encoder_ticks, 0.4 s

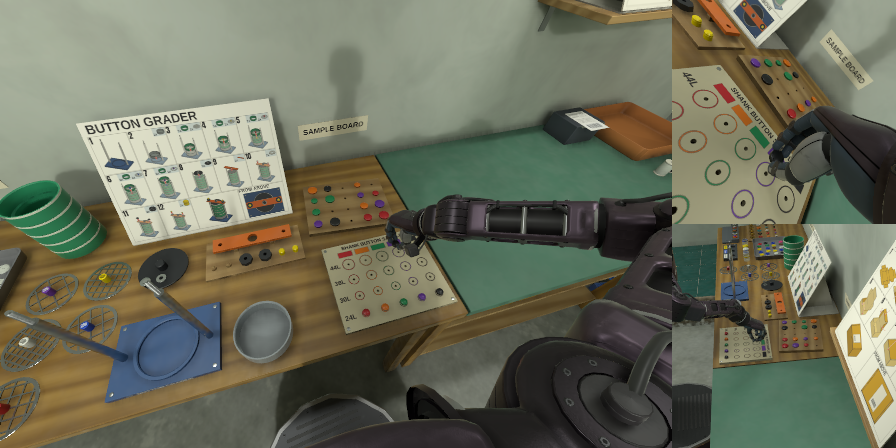R joints 72 81 -103 120 37 -39 56, 422 -292 53, 0 0 -100, 99 17 0, 13, tips 12 26 105, 20 51 106, 5 51 105, -9 35 48, -18 35 44. Torso joints 667. Base. Head -20 51. Camera 122 -29 582, 59 -21 -78, -34 -94 0
2866,2967,880,3417,2474,1610,2684,13,12,26,105,20,51,106,5,51,105,-9,35,48,-18,35,44,667,0,0,2048,1820,2628

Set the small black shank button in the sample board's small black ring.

2805,3137,846,3475,2443,1744,2598,0,13,34,102,19,47,104,5,47,104,-8,35,48,-18,35,43,667,0,0,2048,1821,2628
